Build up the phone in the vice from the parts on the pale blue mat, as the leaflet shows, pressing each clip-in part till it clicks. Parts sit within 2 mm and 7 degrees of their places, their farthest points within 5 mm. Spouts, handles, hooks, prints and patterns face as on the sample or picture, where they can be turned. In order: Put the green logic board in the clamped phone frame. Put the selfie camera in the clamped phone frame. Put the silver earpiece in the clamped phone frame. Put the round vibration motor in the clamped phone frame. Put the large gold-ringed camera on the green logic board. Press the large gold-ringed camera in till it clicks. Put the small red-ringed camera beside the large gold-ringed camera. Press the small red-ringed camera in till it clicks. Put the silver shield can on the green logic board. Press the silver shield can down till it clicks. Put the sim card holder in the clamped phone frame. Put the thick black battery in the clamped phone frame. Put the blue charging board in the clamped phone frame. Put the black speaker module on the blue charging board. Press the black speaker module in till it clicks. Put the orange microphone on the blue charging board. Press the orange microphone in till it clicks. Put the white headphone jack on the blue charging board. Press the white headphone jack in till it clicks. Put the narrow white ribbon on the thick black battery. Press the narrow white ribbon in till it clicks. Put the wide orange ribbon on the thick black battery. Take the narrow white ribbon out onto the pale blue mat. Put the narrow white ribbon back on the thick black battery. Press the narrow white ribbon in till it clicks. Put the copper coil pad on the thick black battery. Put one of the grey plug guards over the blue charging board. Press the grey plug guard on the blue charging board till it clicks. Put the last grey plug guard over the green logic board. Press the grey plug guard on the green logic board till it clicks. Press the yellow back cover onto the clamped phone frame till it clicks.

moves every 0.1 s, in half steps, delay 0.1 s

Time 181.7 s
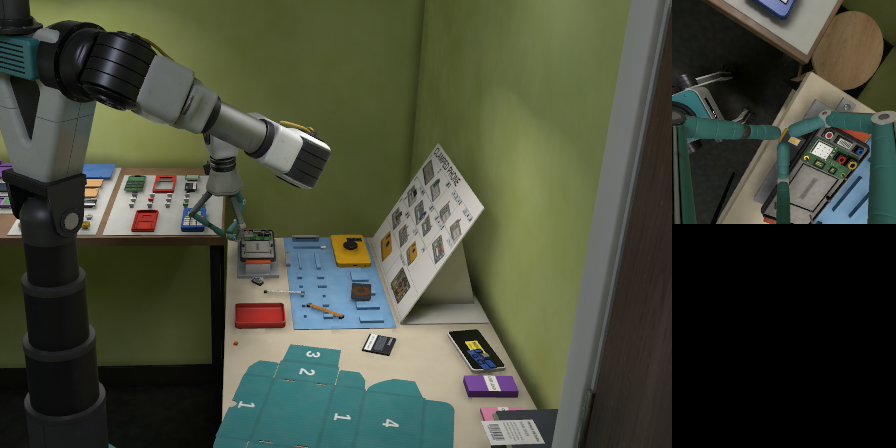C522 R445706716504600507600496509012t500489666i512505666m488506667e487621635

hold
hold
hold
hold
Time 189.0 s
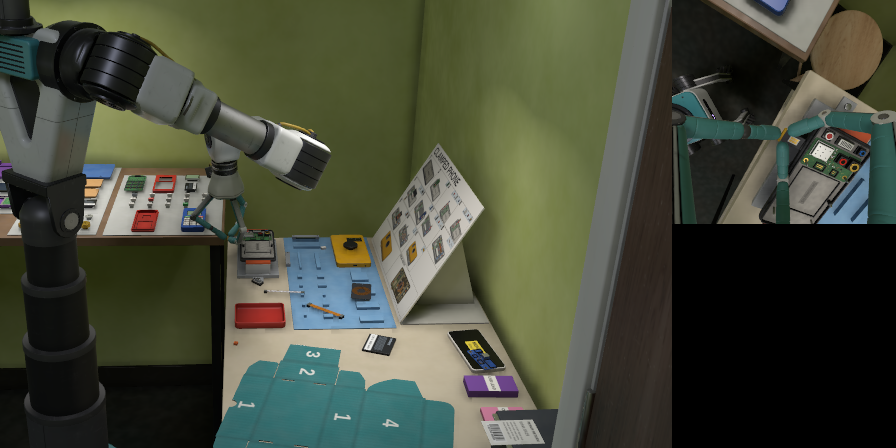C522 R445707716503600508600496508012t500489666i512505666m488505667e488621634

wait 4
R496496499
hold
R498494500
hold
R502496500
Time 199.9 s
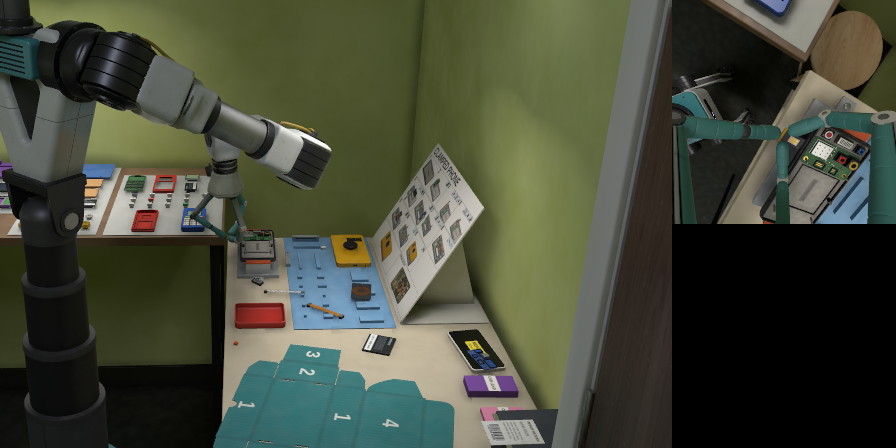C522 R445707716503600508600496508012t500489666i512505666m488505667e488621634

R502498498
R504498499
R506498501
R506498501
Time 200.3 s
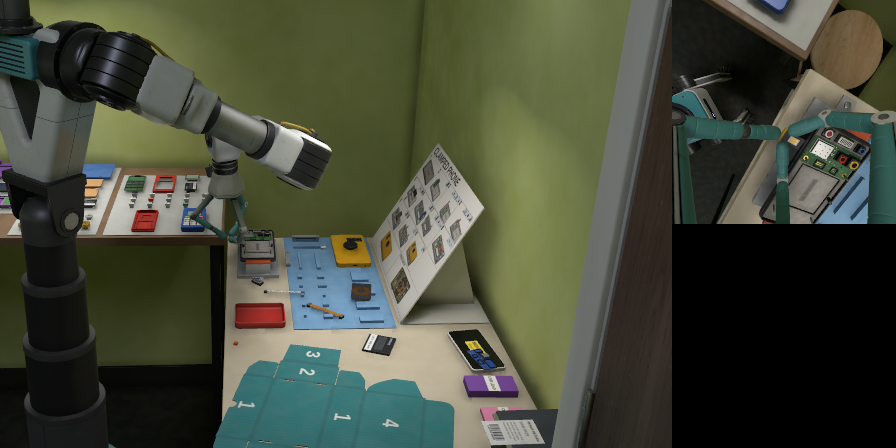C522 R446707715503600508600496508012t500489666i512505666m488505667e488621634

hold
hold
hold
Rt500501500i496500499m504500498
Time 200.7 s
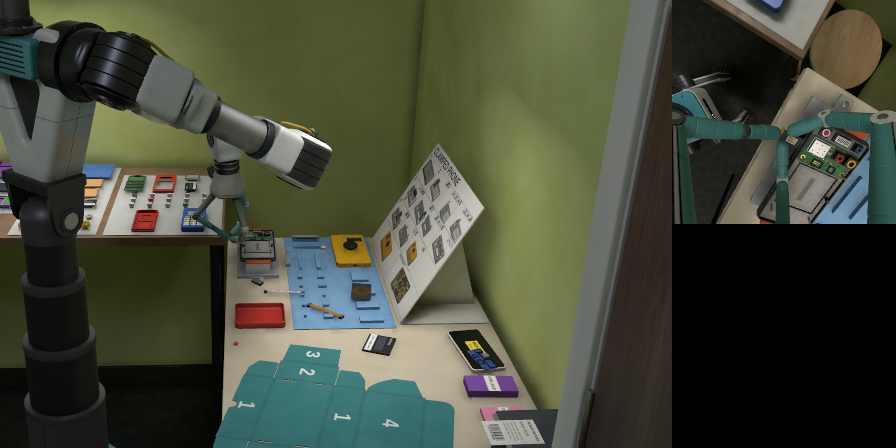C522 R447707716503600508600496508011t500489666i512504666m488505667e488621634

hold
R498498500
R492498499i496500499
R488498498
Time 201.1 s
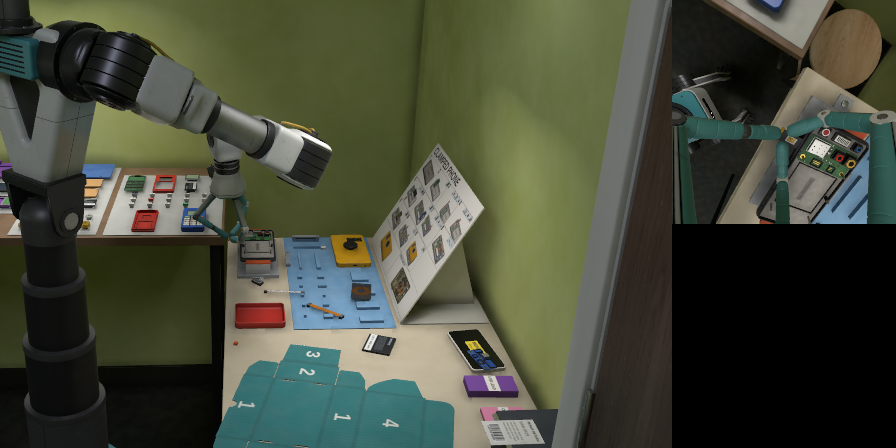C522 R447707716504600508600496508011t500490666i511504666m488505667e488621634

R488498498
hold
R494498499
hold
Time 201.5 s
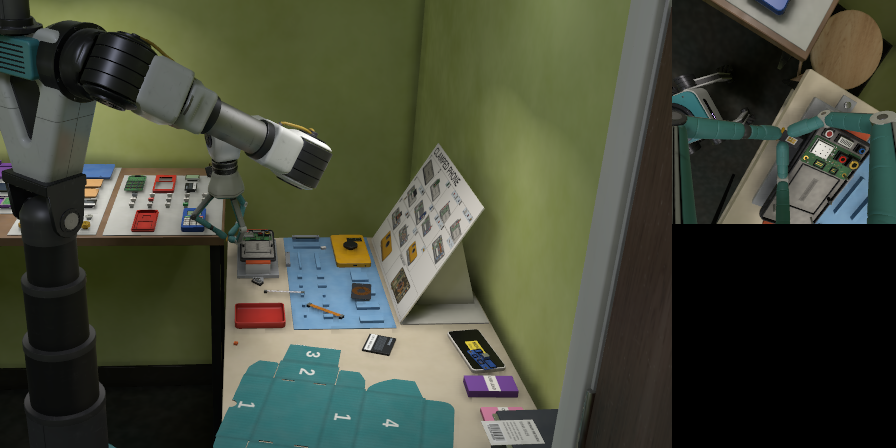C522 R445707715503600508600496508011t500490666i511505666m488505667e488621634

hold
R498498502
R497498504
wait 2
R500498502
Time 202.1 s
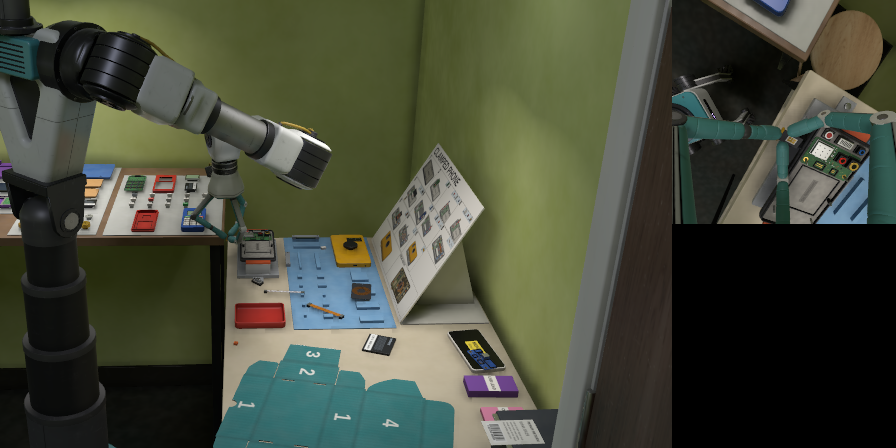C522 R445707716503600508600496508011t500490666i511505666m488505667e488621634

R502498500
R506498501
R506496501
hold
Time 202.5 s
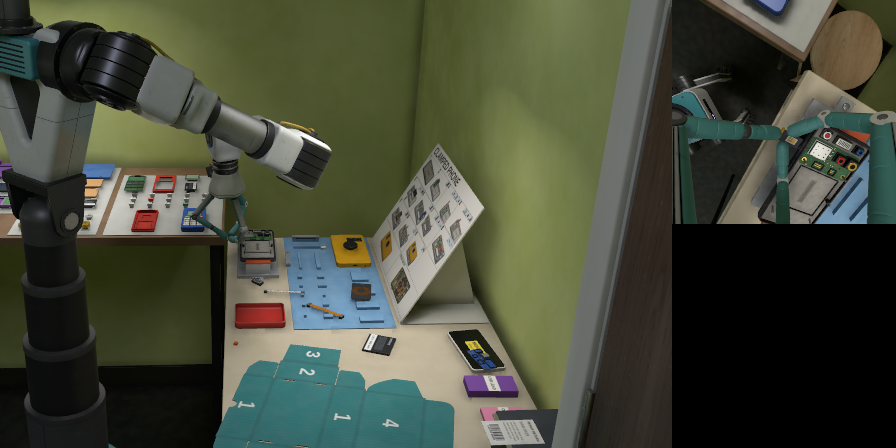C522 R446707716503600508600496508011t500490666i511505666m488505667e488621634

R500498500
hold
hold
hold
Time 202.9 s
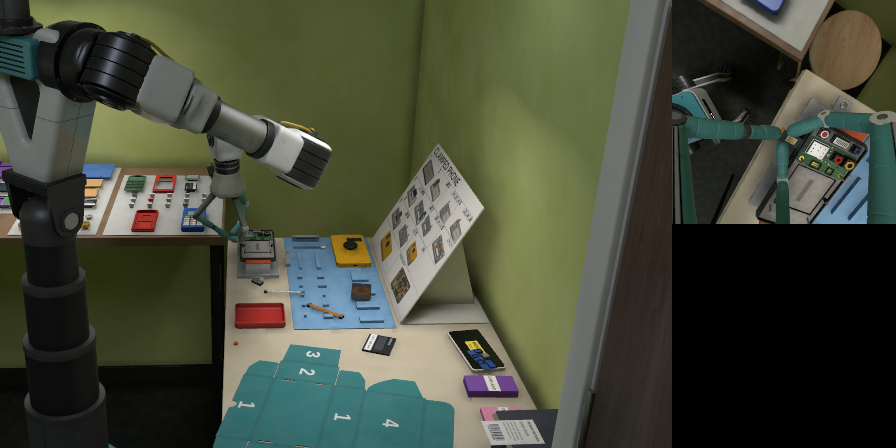C522 R447707716503600508600496508011t500490666i511504666m488505667e488621634

R492498499
R488498498
R488498498
Rm505499498
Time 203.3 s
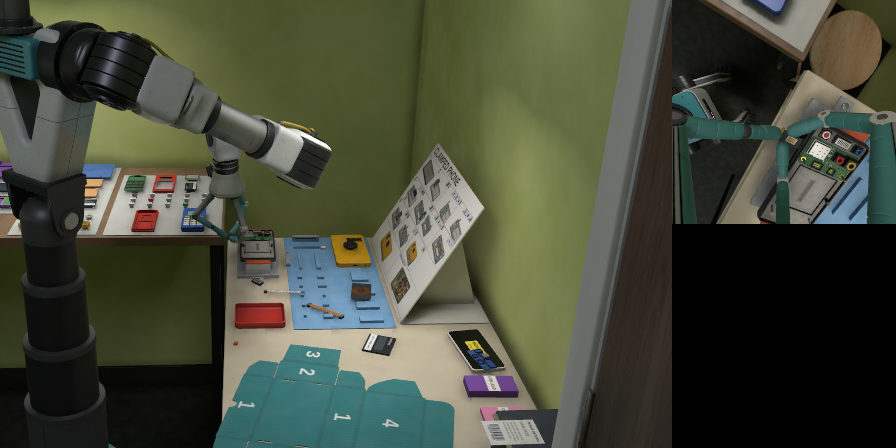C522 R446707716503600508600496508011t500490666i511505666m488505667e488621634

Ri495500499
hold
Ri496499499
R496496499
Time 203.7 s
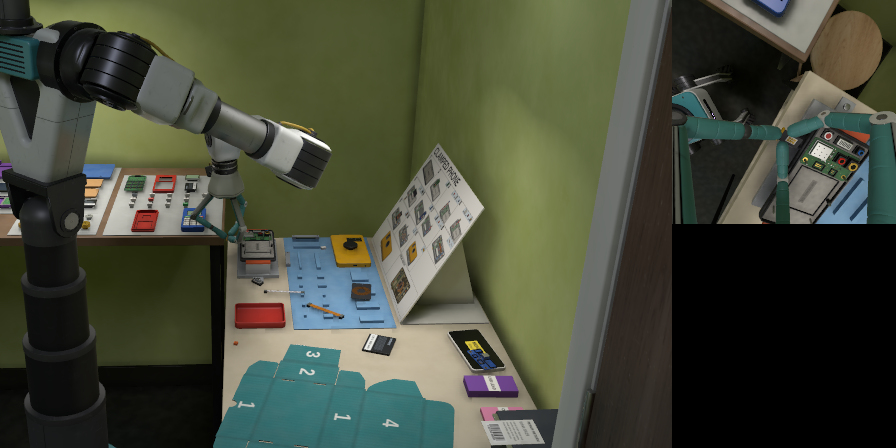C522 R445707716503600508600496508011t500490666i511505667m488505668e488621634

R496488499
R498478498
R506462489498500500500
R514454476
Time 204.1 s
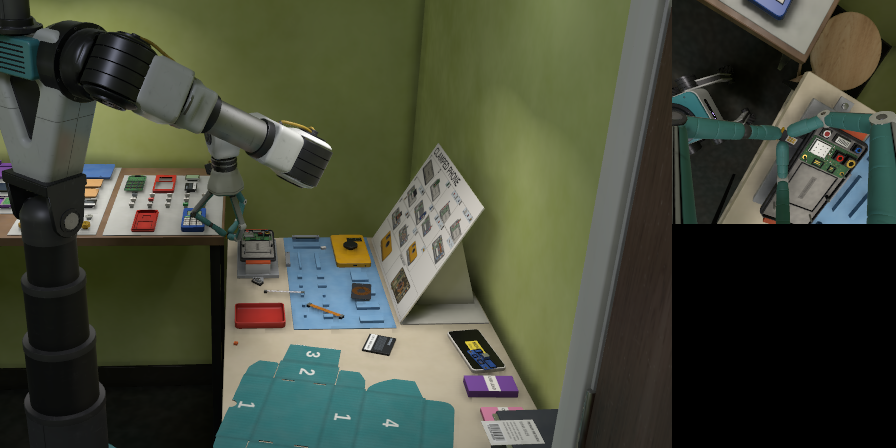C522 R445704716503600508600496508011t500490666i511504667m488505668e489620634

R528458452
R541472431496500501500
R549484414
R548490408496498501500
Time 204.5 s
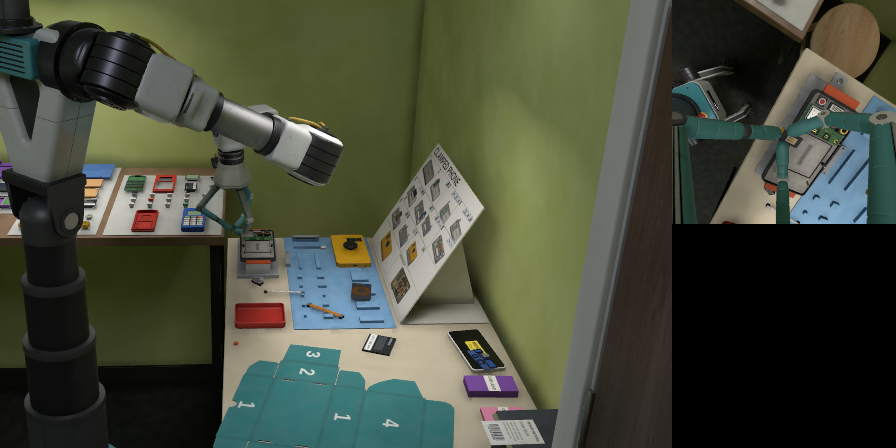C522 R452698705503600506600497508011t500490666i511504667m488505668e495615624

R537498404496498501500
R525504403
R513510401496500501500
R505514398496500501500
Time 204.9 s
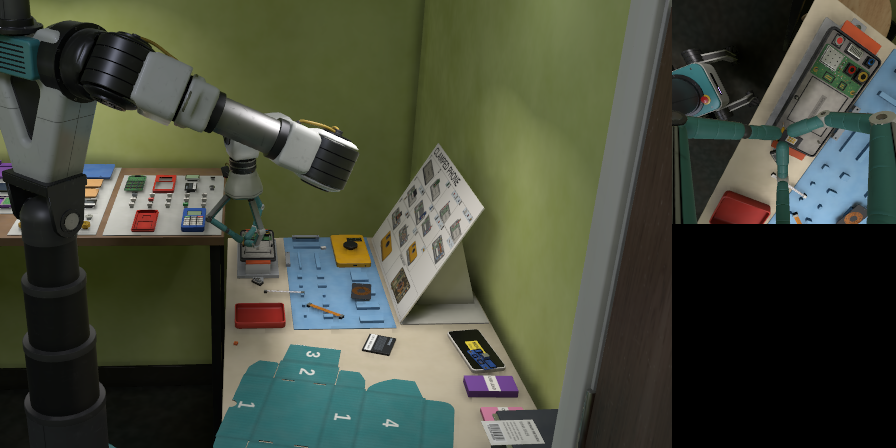C522 R458699687502600505600498509011t500490666i511504667m488505668e501612608

R499516397494500501500
R497520398
R498530405496500501500
R500542417495500503500
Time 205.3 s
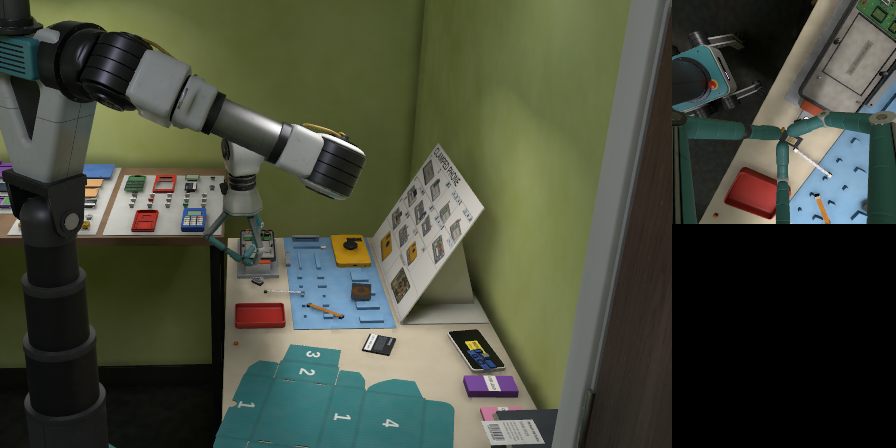C522 R458703669501600502600498509011t500490666i511504667m488505668e502610593

R498554443
R499560469
R498552490
R498536498
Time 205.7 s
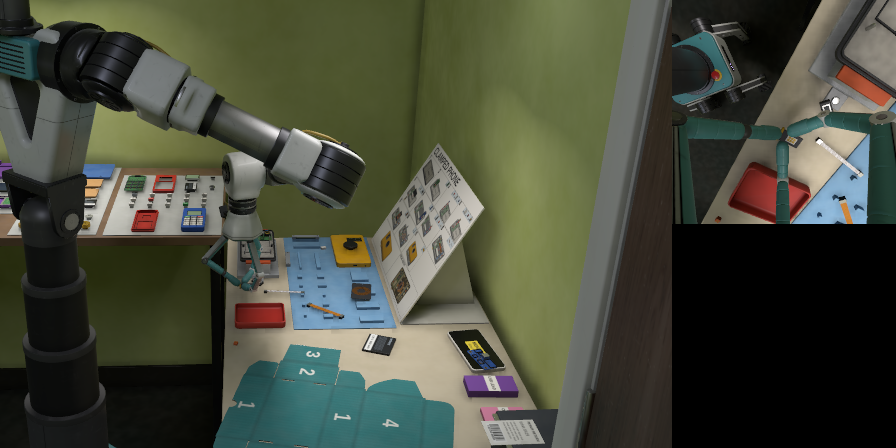C522 R459713661500600501600500509011t500490666i511504667m488505668e501612588

R496518499
hold
R498500500
hold
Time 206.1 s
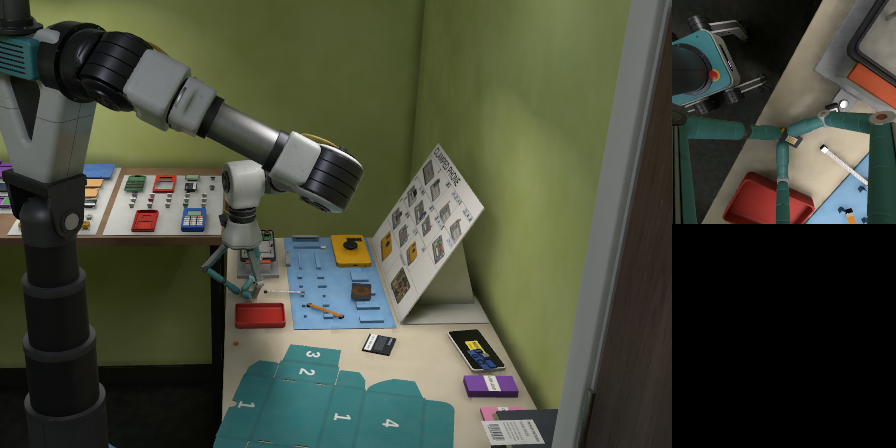C522 R458715661500600501600500509011t500490666i512504667m488505667e501613588

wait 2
Ri497500499m503500499
Ri499500500m501500500
R498498500t500499500i501500500m499500500
Rt500498500i501501500m499501500
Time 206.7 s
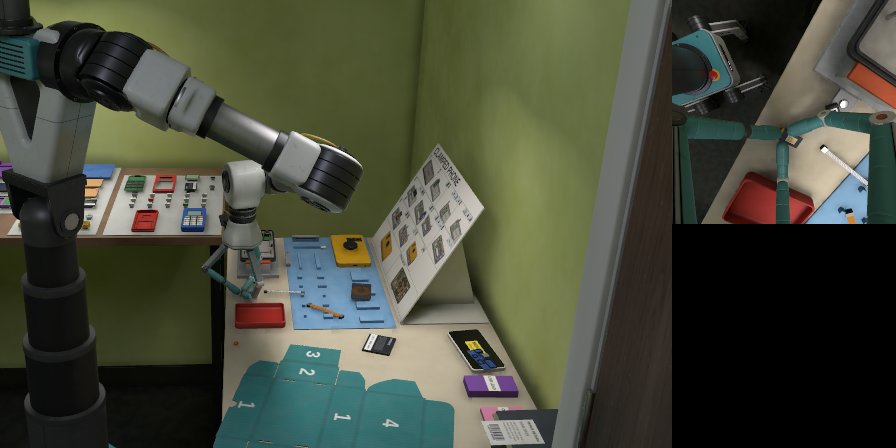C522 R459715661500600501600500509011t500490666i512504667m488505667e501613588

Rt500497500i502501500m498501500
Rt500497500i502502500m498502500
Rt500496500i503502500m497502500
Rt500496501i502503500m498502500
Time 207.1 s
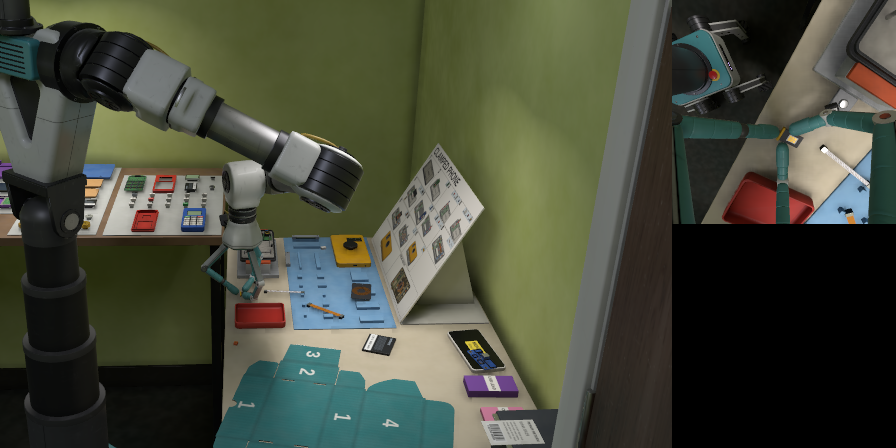C522 R459716661500600501600500509018t500486666i515506667m485507667e501613588

Rt500497501m499502500
Rt500498501
hold
Rt500499501i500501500
R498496500
R498490500
R498484500
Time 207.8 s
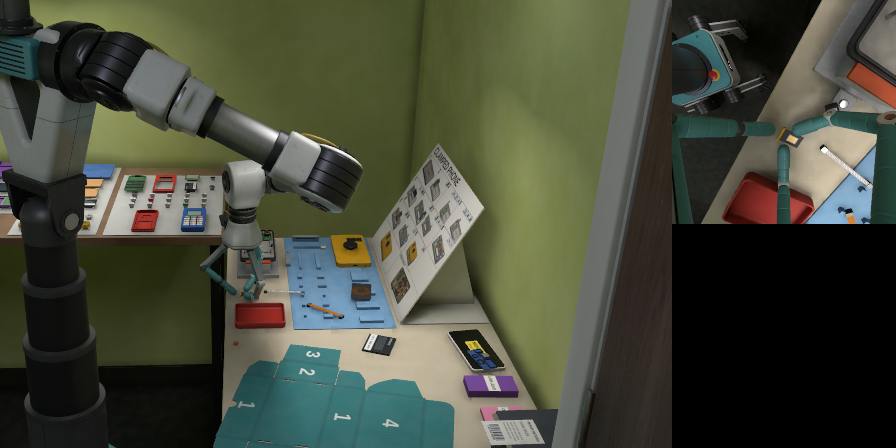C522 R459715661500600501600500509023t500482668i516509667m484509667e501613588

R496482499
R496482499
R496486501
hold
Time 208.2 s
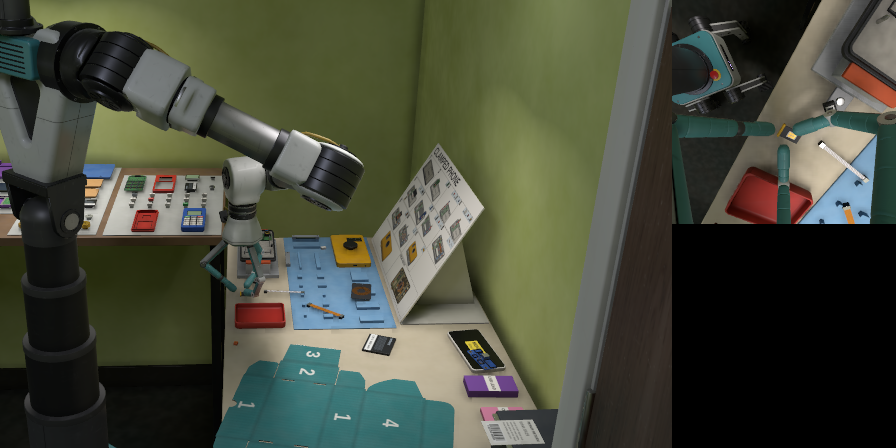C522 R459713661500600501600500509024t500482668i516509667m484509667e501612588

hold
R498498500
hold
Rt500497500i503501500m498502500
R496502499500498500500
R494504497i502501500
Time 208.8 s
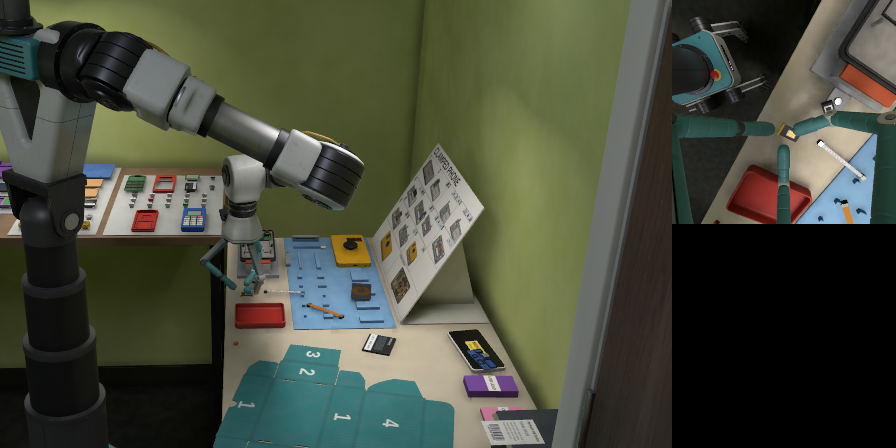C522 R459712661500600501600500509027t500480668i517510667m483510667e501612588

R490512497498496500500
R490516497
R492516499500496500500
R496512499
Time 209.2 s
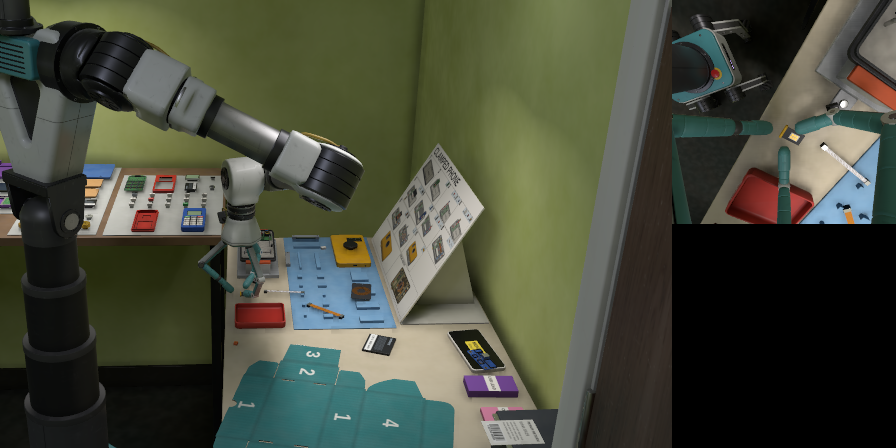C522 R458715661500600500599500511029t500479668i518510668m482511667e501613589

hold
hold
hold
Rt500504501i496498500m504497500
R498502498
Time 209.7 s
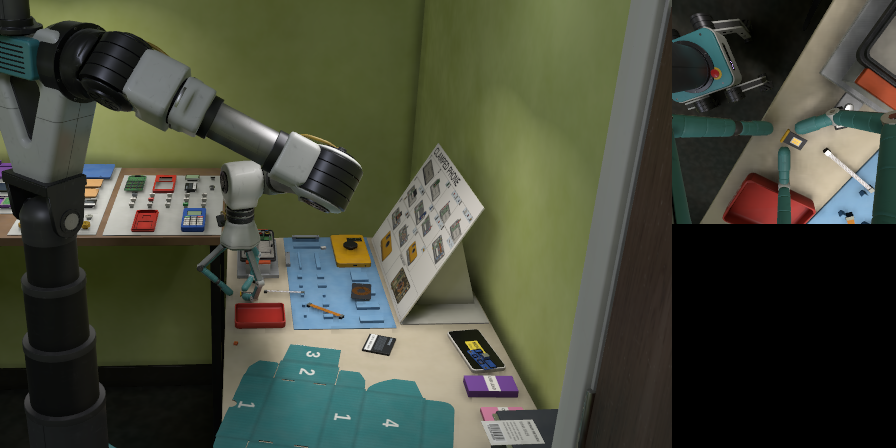C522 R457716661499600500599501512029t500479667i518510667m482511667e500613589

Rt500504500i496498500m504497500
Rt500504500i496497500m504498500
Rt500504501i496497500m504498500
Rt500499501i499500500m501500500
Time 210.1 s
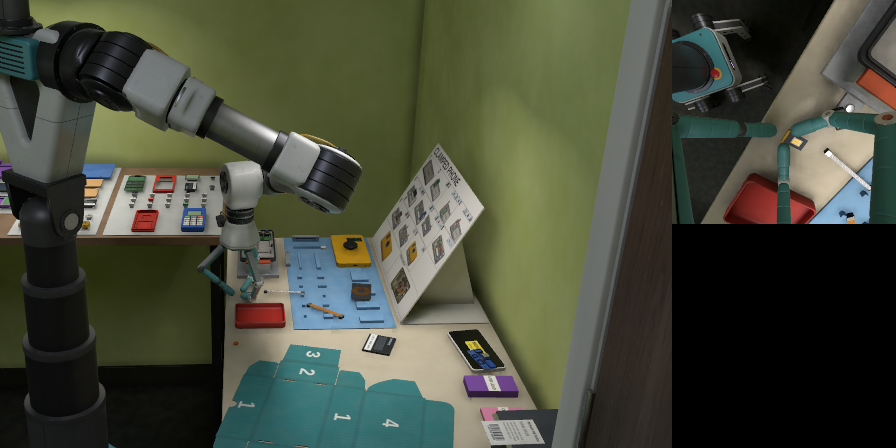C522 R457716661499600501599501512016t500486666i513507667m487507667e500613589

Rt500500499i497499498m503499498
hold
hold
R498500500
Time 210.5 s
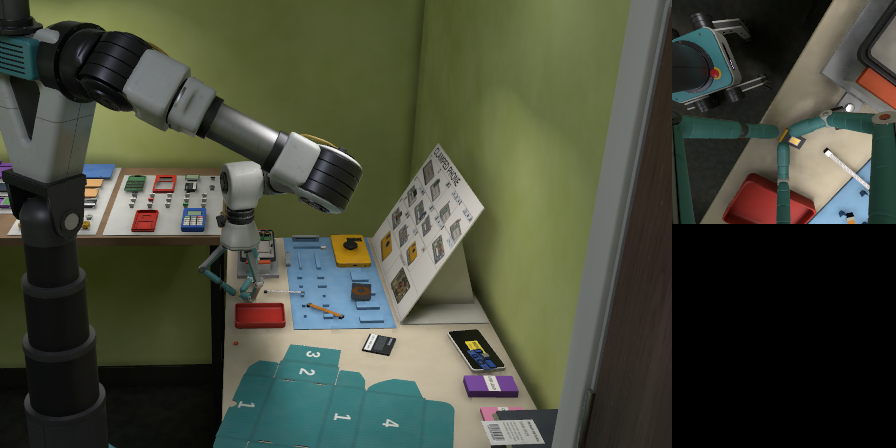C522 R457716661500600501599500512014t500487666i513506666m488506666e500614589

hold
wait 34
R498490500
R498478500
R497458504
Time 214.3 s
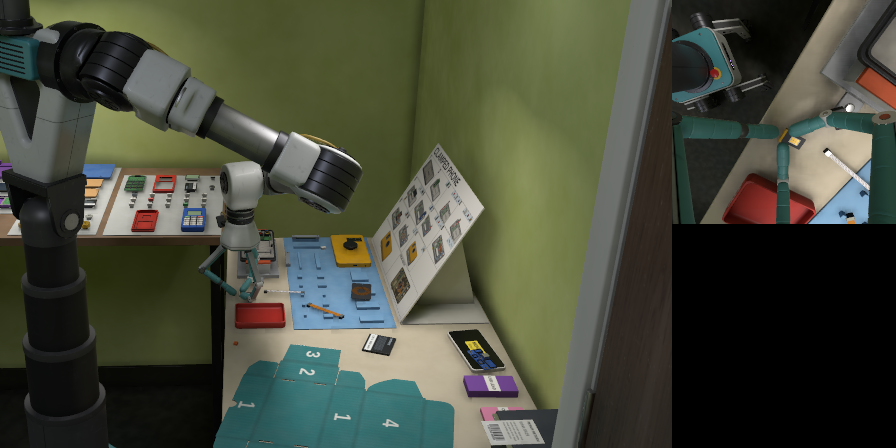C522 R457715661500600500599500512014t500487665i513506666m488506666e501613589

R495440509
R489430535
R483432562
R476448593498502500500
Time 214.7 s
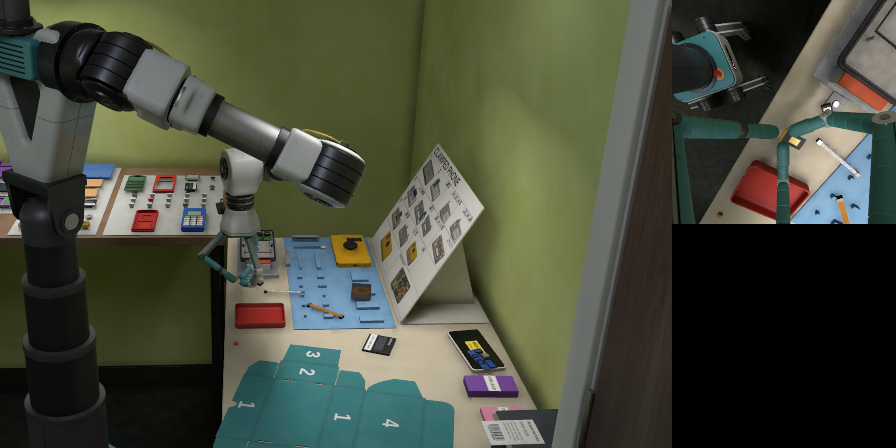C522 R457705664500600501599500512014t500487665i513506666m488506666e502611593

R471466611
R466478620
R465484622500502498500
R467486623
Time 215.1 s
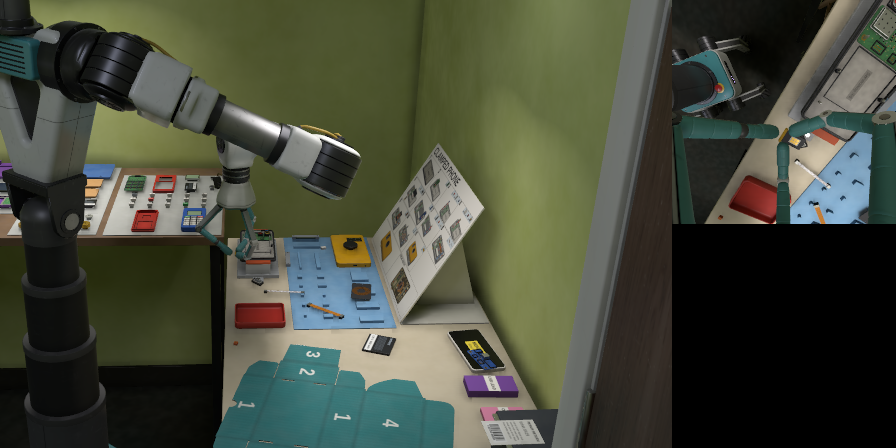C522 R452699684499600499599501511014t500487665i513506666m488506666e498615613

R468488621
R468494617
R470506607502502500500
R478526582
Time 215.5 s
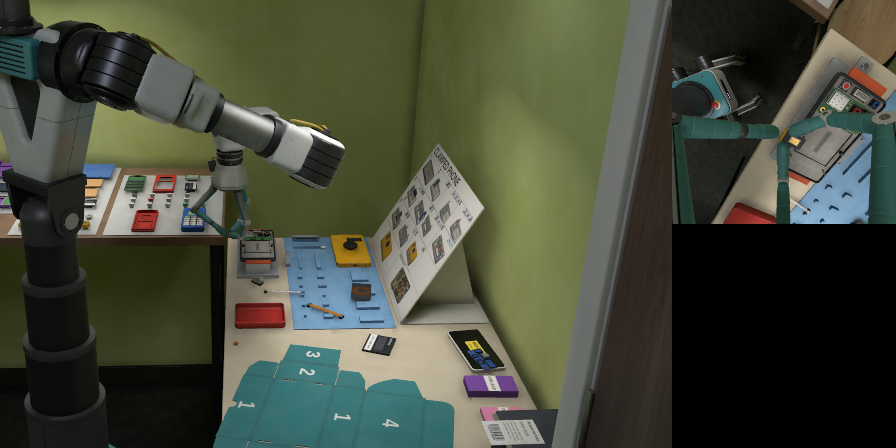C522 R446698706500600499599500510014t500487665i513506666m488506666e491617632

R486542553
R492544525
R497534510
R496520501
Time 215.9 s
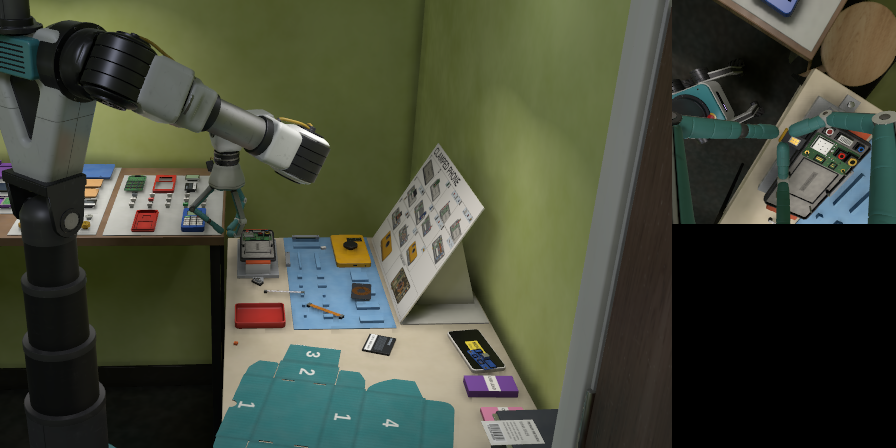C522 R444705715500600499600500509014t500487665i513506666m488506666e486620638

hold
hold
hold
hold
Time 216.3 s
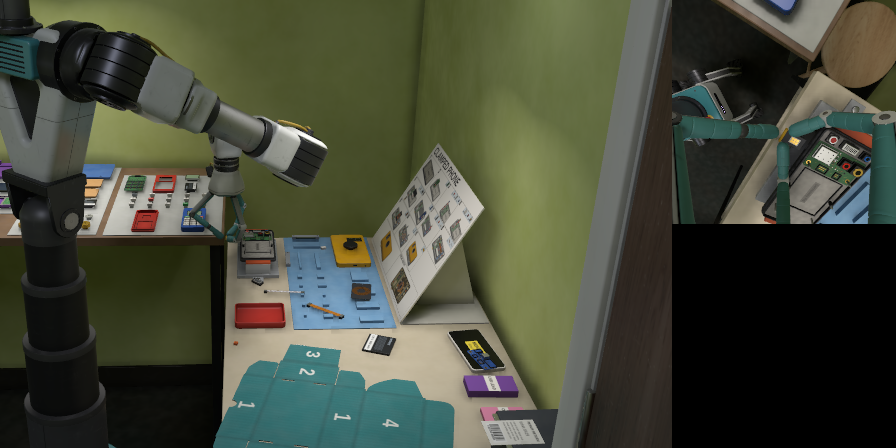C522 R444707715500600500600500509014t500487665i513506666m488506666e486621638

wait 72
R502498500
R506500501500502498500
hold
hold
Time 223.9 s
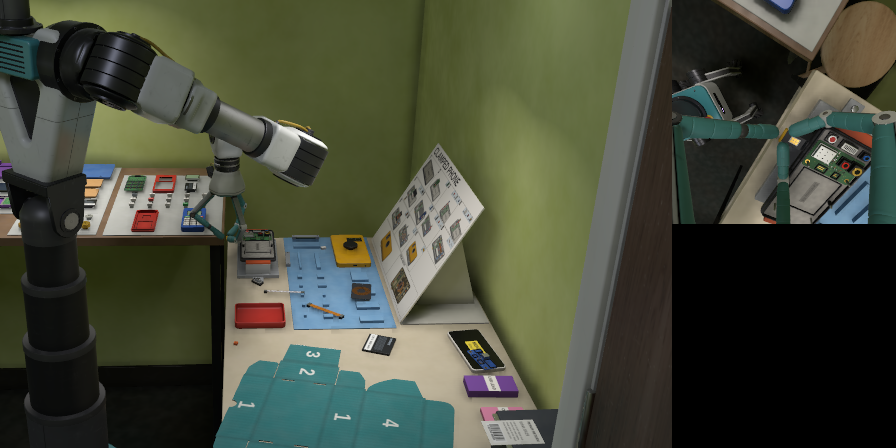C522 R445707715500600500600500509014t500487665i513506666m488506666e486621638

R500498498
R504498499
R506498501
R506496501
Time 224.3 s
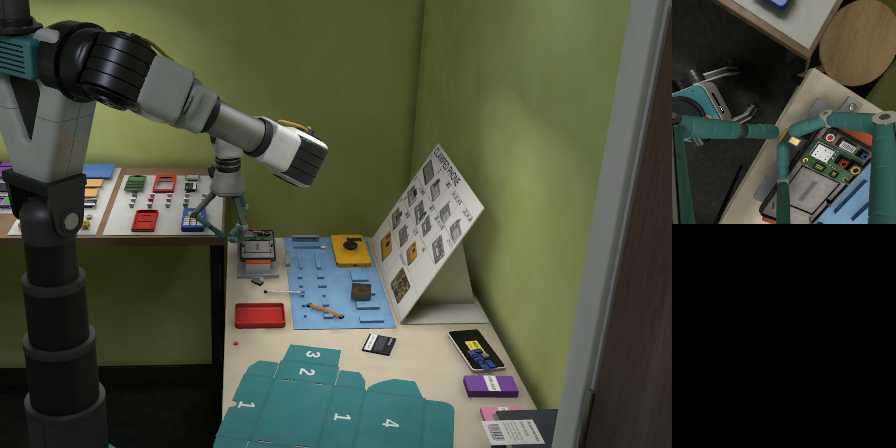C522 R446707715500600500600499509014t500487665i513506666m488506666e486621637

hold
hold
hold
hold
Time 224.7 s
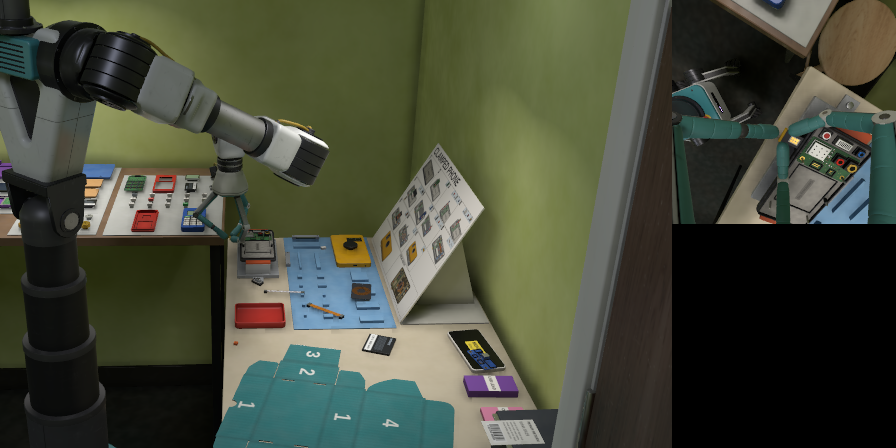C522 R446707715501600500600499509014t500487665i513505666m488506666e487621637

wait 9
R502498500
R506498501
R508498501m503500499
R508498499
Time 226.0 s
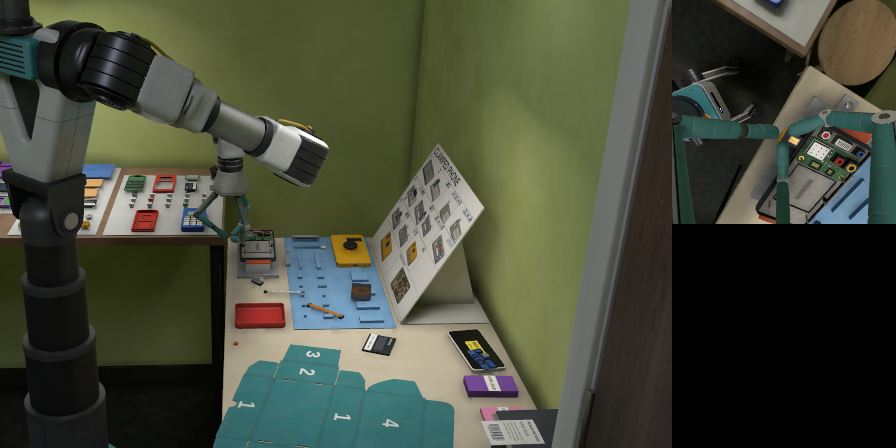C522 R447707716501600500600499508014t500487665i513505666m488505666e487620637

hold
hold
hold
hold
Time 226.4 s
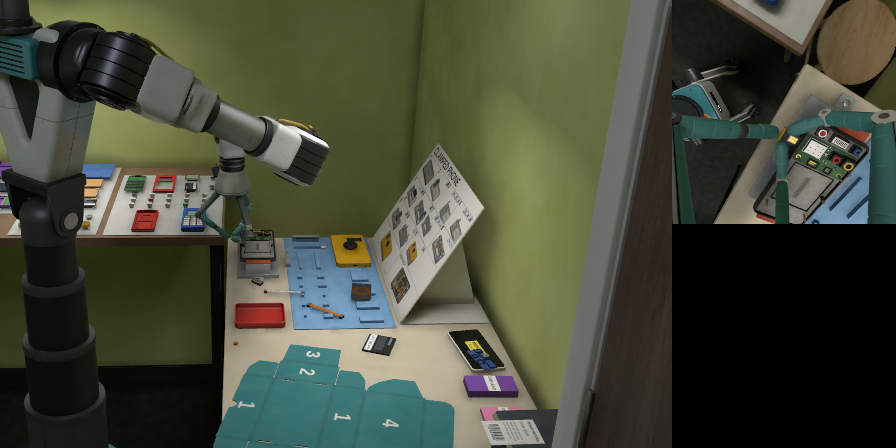C522 R448707716501600500600499508013t500487665i513504666m488504666e487620637

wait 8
R498498500
Rt500498501i499503500m500503500
R496498499t500493502i504506501m495506501
R498496498500500498500t500490502i508507501m491508502
R500496498500500488500t500492501i508507501m491507502
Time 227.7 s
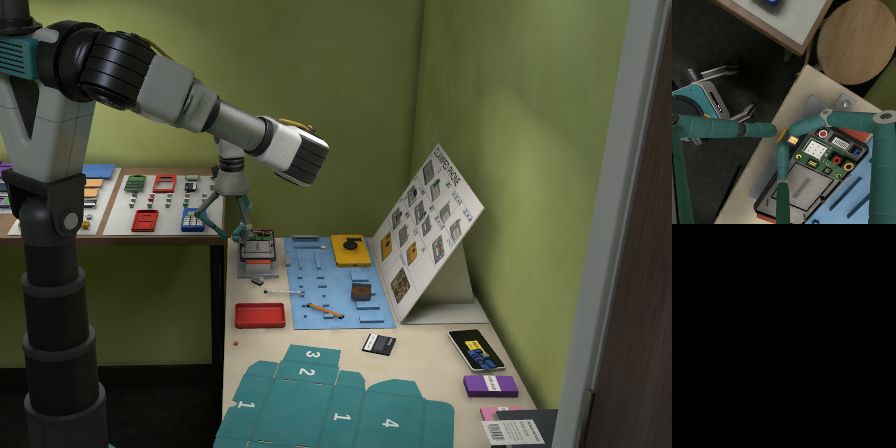C522 R448707716501600500600499508025t500480667i516508667m484508666e487620637

R502496498502500476500i507506501m493505501
R502494500503500466500m495505501
R506492503504500460500i504506501m496505501
R506490501504500458500i502504501
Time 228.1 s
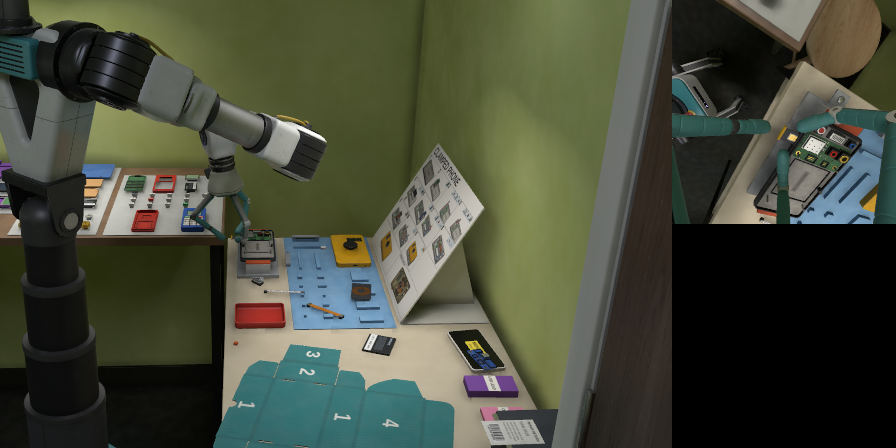C522 R449706715519598502598481509036t500476668i522511667m478511667e485619642

R508490501504500458500m499504501
R502494500504498460500i499499501m501500501
R502494500503498464500i498498500m502498500e475488543
R504494501502498476500
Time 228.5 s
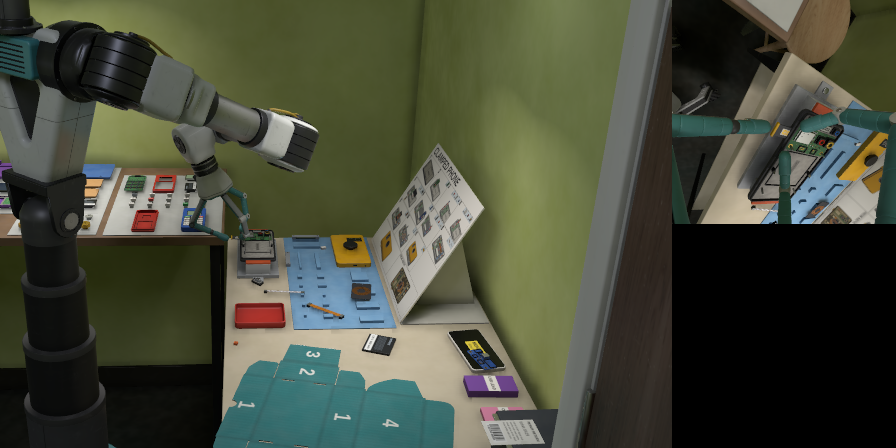C522 R452705716542591504590458508038t500476668i522514668m478514668e481617649

R510496501e499478520
R514496500
R516498500i500499500
R516498500
